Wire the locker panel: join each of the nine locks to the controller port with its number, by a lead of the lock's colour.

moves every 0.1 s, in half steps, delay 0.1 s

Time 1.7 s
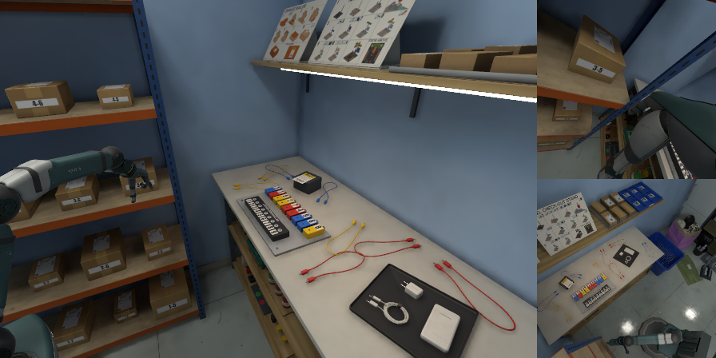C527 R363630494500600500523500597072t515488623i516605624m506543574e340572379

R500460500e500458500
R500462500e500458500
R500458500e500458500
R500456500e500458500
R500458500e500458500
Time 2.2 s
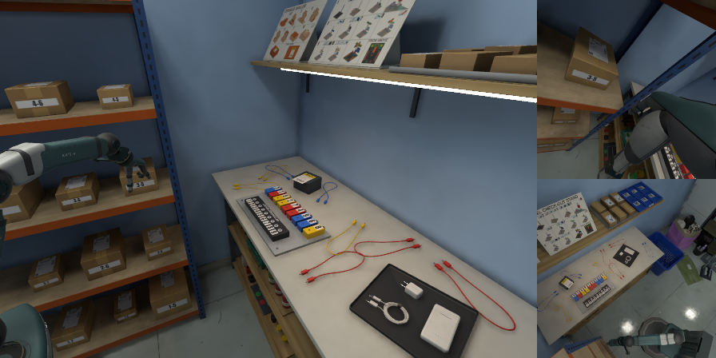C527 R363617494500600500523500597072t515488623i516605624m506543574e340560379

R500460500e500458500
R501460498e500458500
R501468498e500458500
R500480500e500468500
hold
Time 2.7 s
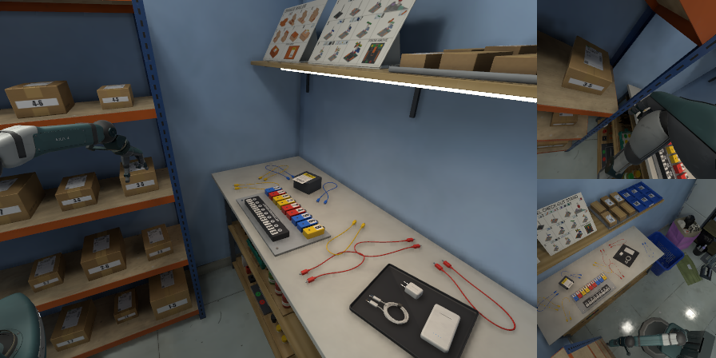C527 R363607494500600500523500597072t515488623i516605624m506543574e340549379

hold
hold
hold
hold
E497505
E484526
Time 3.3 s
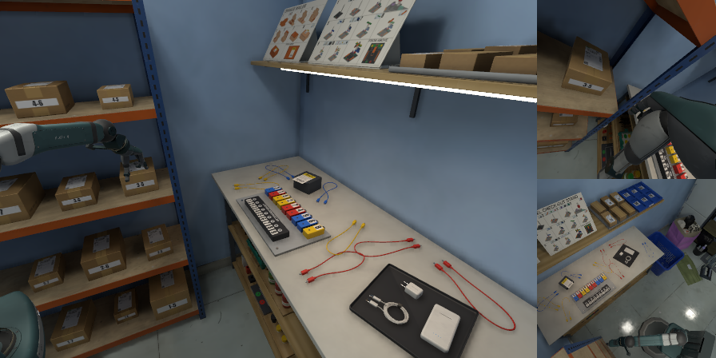C527 R363607494500600500523500597072t515488623i516605624m506543574e340547379

E464558
E443591
E429615
E424623
E430613
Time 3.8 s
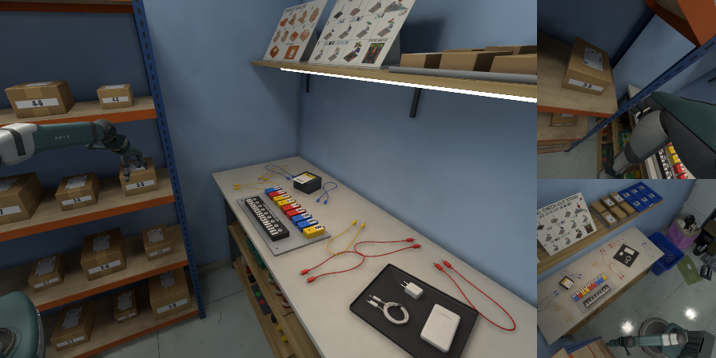C527 R363606494500600500523500597072t515488623i516605624m506543574e340547379

E447586
hold
hold
hold
hold
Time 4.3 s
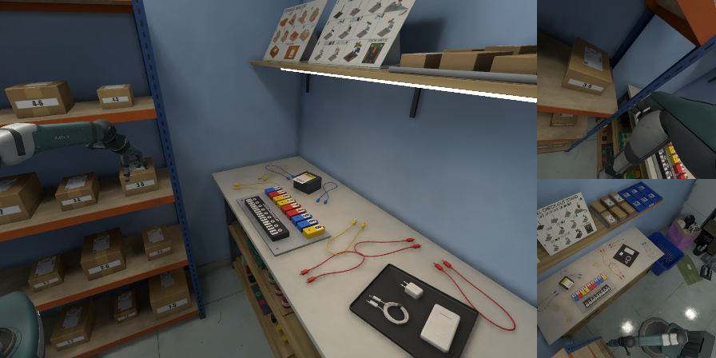C527 R363606494500600500523500597072t515488623i516605624m506543574e340547379

hold
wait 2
R508500490500502500500t500508501i499493501
R515500477500504500500t500512501i499489501
R526500457498506500500t500513501i500487501
R539502436498510500500t500512500i500487500
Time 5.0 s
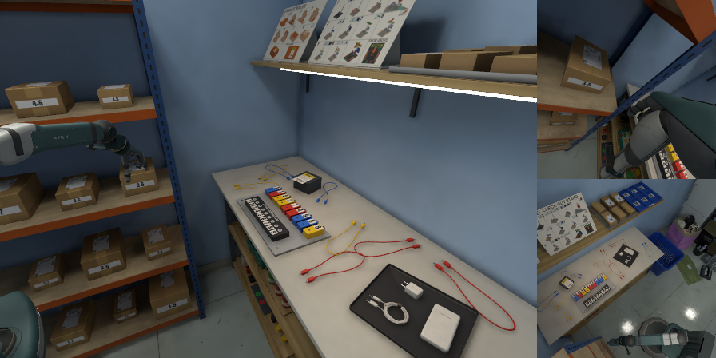C527 R365607492500600500524500597061t515495624i515598625m506543574e340546377

R551502420498514500500t500513500i500487500
R558502411498516500500t500513500i500488500
R560504407498518500500t500513500i500487500
R562504407498518500500t500511500i500488500
R562502407496520500500t500509500i500493500
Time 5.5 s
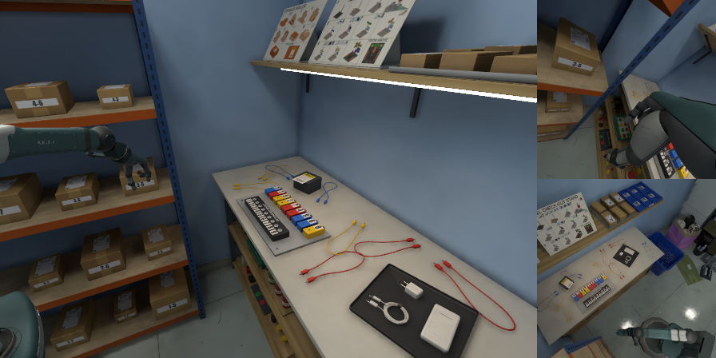C527 R377608471499600499537501593032t515514624i515579625m506543574e339541361

R564502407496520502500t500507500i500495500
R564504405496522500500t500502499i500495499
R564504405496522500500t502519495i503477494m500500498
R564502405496524500500t501506499i501494499m500500499
R566502405498524500500t501520495i502483495m500500498
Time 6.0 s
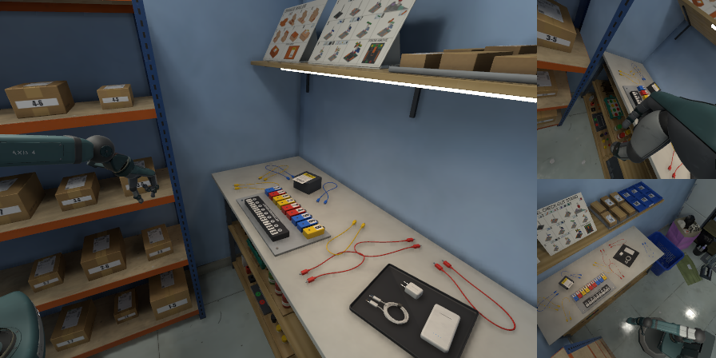C527 R392608448498600498552503585018t515523624i515568625m506543574e335538347

R566504403498526500500t499492502i498512503m500500501
R566504403496526502500
R566502403496528502500
R566502403498528500500
R566504401498528500500t500498501
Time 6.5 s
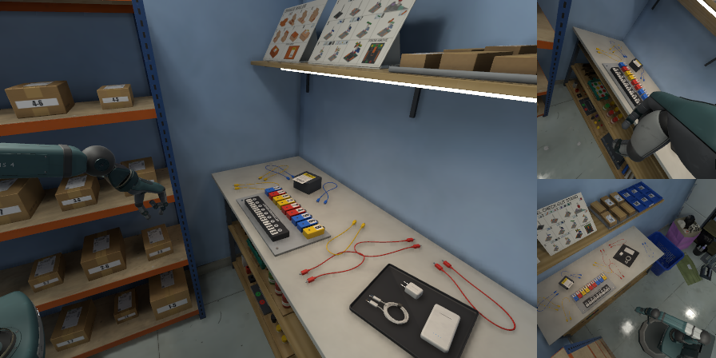C527 R407609423496600497571505570012t515528623i515566625m506543574e330538340

R566504401498528500500
R568502401498528502500
R566502399498530502500
R566504399498530502500
R566504399498528500500
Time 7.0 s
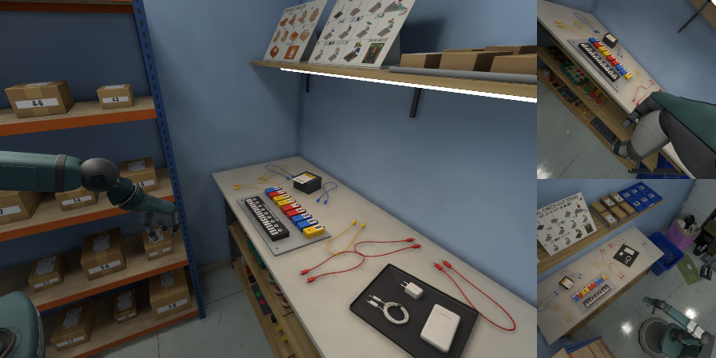C527 R424610398494600497587507549016t515525625i515569625m506543574e328538340

R566502399498528500500
R566502399498528500500
R564504399498526502500
R564504399498526502500
R564504397498524500500
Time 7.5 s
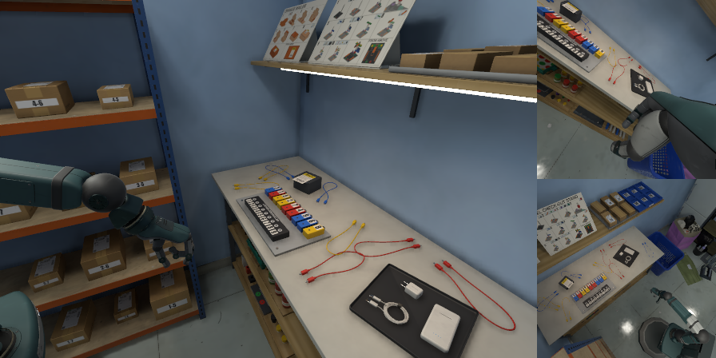C527 R440611373492600499597508524016t515525625i515569625m506543574e335538342

R562502399498524500500
R556502408498520502500
R549504420498516500500
R536502442500512500500
R520500463500508500500
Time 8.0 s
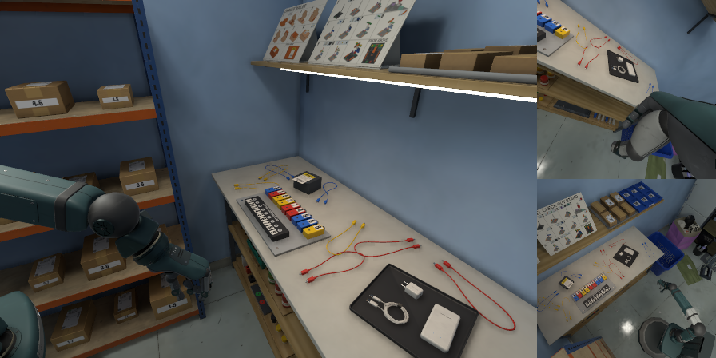C527 R456612347489599500599511502016t515525625i515569625m506543574e347539342

R509500480
hold
hold
hold
E501499
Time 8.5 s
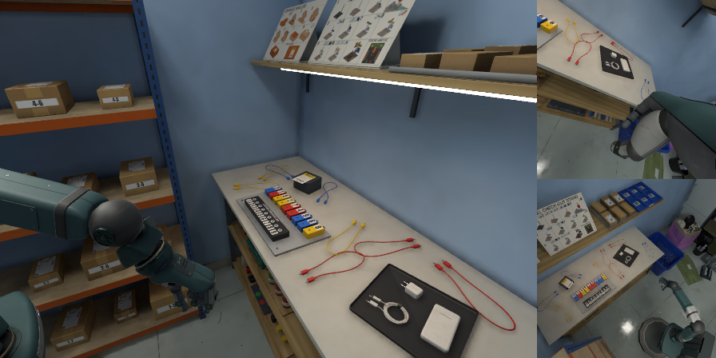C527 R459612343489599500599511498016t515525625i515569625m506543574e349540341

E518485
E547462
E577437
E593423
E589427
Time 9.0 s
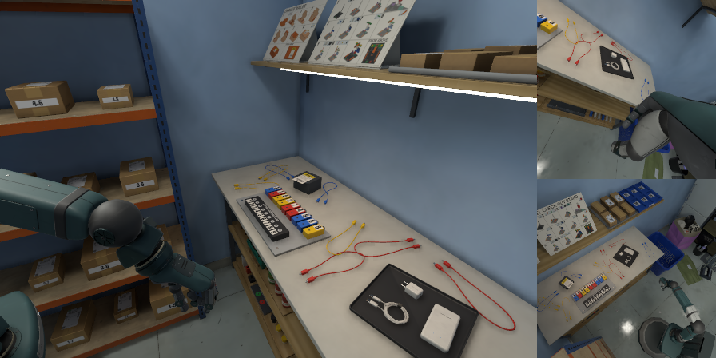C527 R459612342489599500599511498016t515525625i515569625m506543574e349540341

E563448
hold
hold
hold
hold
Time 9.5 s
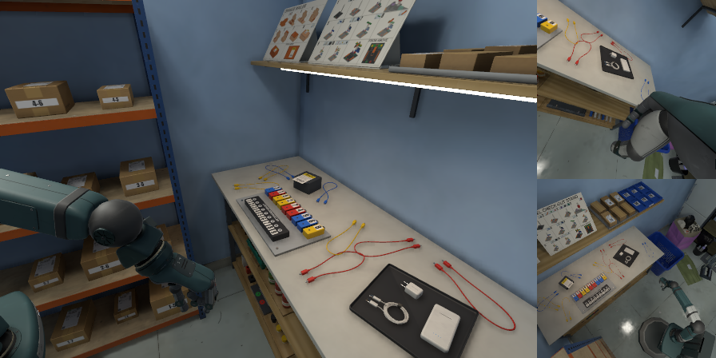C527 R459612342489599500599511498016t515525625i515569625m506543574e349540341

hold
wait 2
B500500493
B500500478
R501500498 B500500460
B500500446
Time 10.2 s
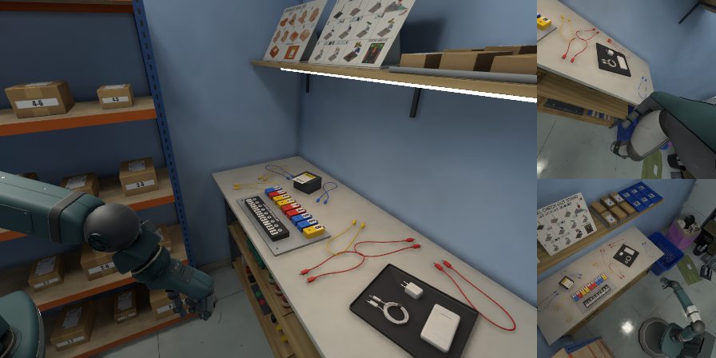C527 R459612337490599500599510494016t515525625i515569625m506543574e349540340

R501500498 B500500440
B500500441
B500500449
B500500462
R500500502 B500500481
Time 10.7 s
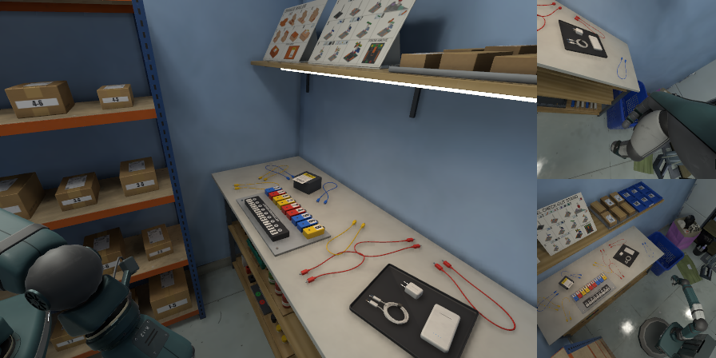C527 R458612307490599503596511473016t515525625i515569625m506543574e351540334

B503500496
R500500502 B510500502
B519500501
B529500500
B537500500
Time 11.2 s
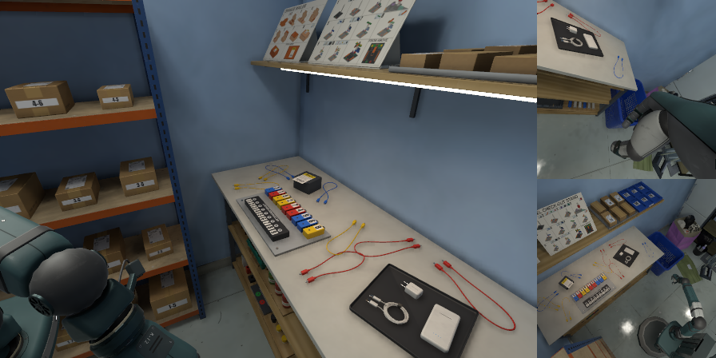C527 R462612308490599503595510472016t515525625i515569625m506543574e354540335

B544500500
B551500500
B557500499
B562500499
B566500499
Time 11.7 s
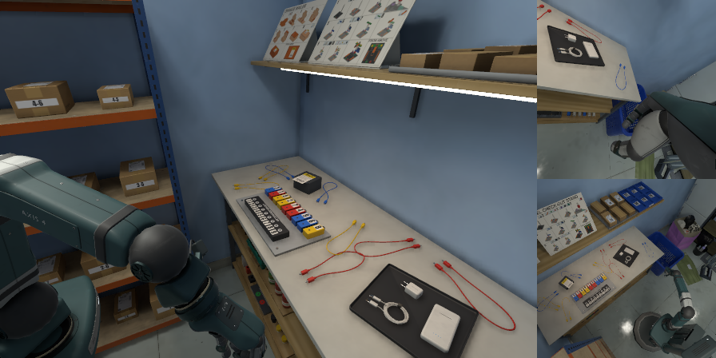C527 R483612318490599503595510472016t515525625i515569625m506543574e377540346

B568500500
B569500500
B569500499
B567500499
B565500499
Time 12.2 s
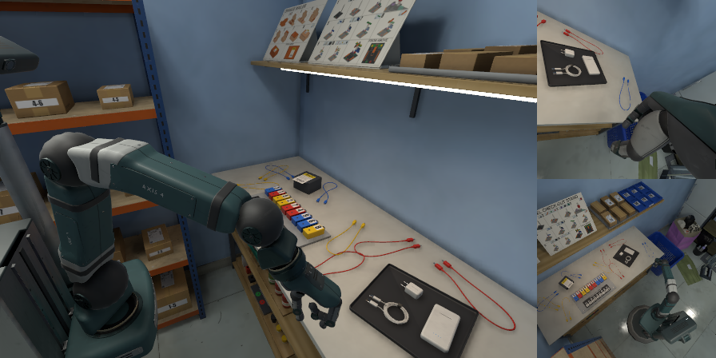C527 R520613337490599503595511471016t515525625i515569625m506543574e410540363

B561500499
B556500499
B550500500
B544500500
B536500500
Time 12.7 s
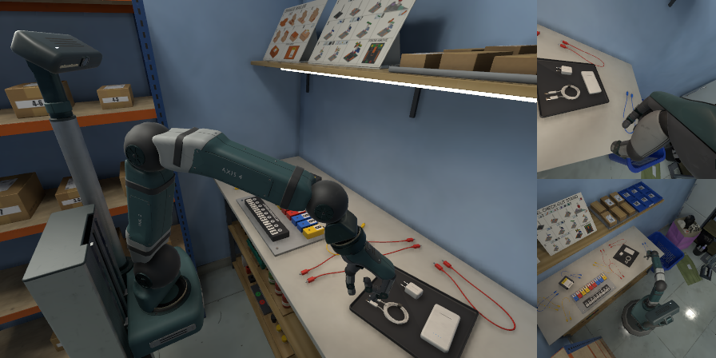C527 R546613349490599503595511471016t515525625i515569625m506543574e439540377

B527500500
B518500500
B509500500
B503500503
B500500511
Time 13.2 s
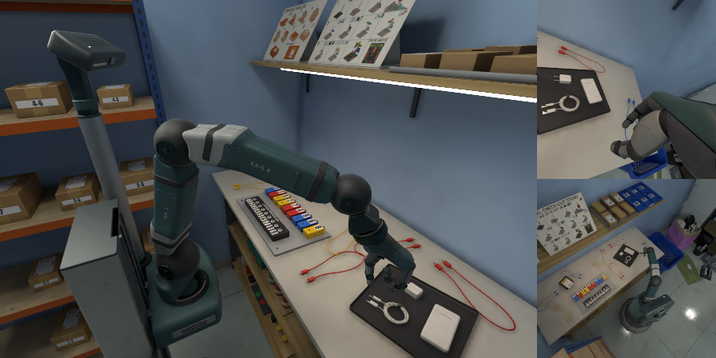C527 R558613355490599503595511471016t515525625i515569625m506543574e451540383

B499500522
B500500533
R500500502 B500500543
B500500552
B500500560
